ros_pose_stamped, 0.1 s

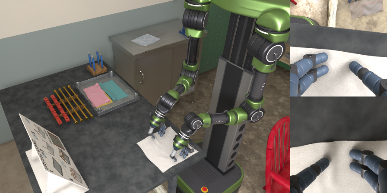R 445 -71 818, 0 0 -100, -100 2 0, 33, tips 0 -24 146, 12 26 147, -12 25 147. L 445 129 817, 0 0 -100, 100 0 0, 34, tips 0 26 146, 12 -26 146, -12 -24 146. Base. Camera 1114 767 1918, -46 -65 -61, -82 58 0
right_pose: {position: {x: 0.4451, y: -0.0706, z: 0.8176}, orientation: {x: -0.701, y: 0.713, z: 0.002, w: 0.000}}
right_gripper: {position: 0.0328}
right_thumb: {thumb_x: 0.0000, thumb_y: -0.0242, thumb_z: 0.1457}
right_index: {index_x: 0.0115, index_y: 0.0261, index_z: 0.1470}
right_middle: {middle_x: -0.0115, middle_y: 0.0255, middle_z: 0.1470}
left_pose: {position: {x: 0.4455, y: 0.1287, z: 0.8174}, orientation: {x: -0.709, y: -0.705, z: -0.002, w: 0.000}}
left_gripper: {position: 0.0338}
left_thumb: {thumb_x: 0.0000, thumb_y: 0.0260, thumb_z: 0.1456}
left_index: {index_x: 0.0115, index_y: -0.0260, index_z: 0.1464}
left_middle: {middle_x: -0.0115, middle_y: -0.0238, middle_z: 0.1465}
base: {forward: 0.0000, left: 0.0000, turn_left: 0.000}

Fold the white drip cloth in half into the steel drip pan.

right_pose: {position: {x: 0.4457, y: -0.0706, z: 0.8145}, orientation: {x: -0.701, y: 0.713, z: 0.001, w: 0.000}}
right_gripper: {position: 0.0221}
right_thumb: {thumb_x: 0.0000, thumb_y: -0.0181, thumb_z: 0.1457}
right_index: {index_x: 0.0115, index_y: 0.0228, index_z: 0.1470}
right_middle: {middle_x: -0.0115, middle_y: 0.0200, middle_z: 0.1470}
left_pose: {position: {x: 0.4454, y: 0.1284, z: 0.8146}, orientation: {x: -0.709, y: -0.705, z: 0.000, w: 0.000}}
left_gripper: {position: 0.0158}
left_thumb: {thumb_x: 0.0000, thumb_y: 0.0210, thumb_z: 0.1456}
left_index: {index_x: 0.0115, index_y: -0.0217, index_z: 0.1464}
left_middle: {middle_x: -0.0115, middle_y: -0.0187, middle_z: 0.1465}
base: {forward: 0.0001, left: -0.0001, turn_left: 0.000}
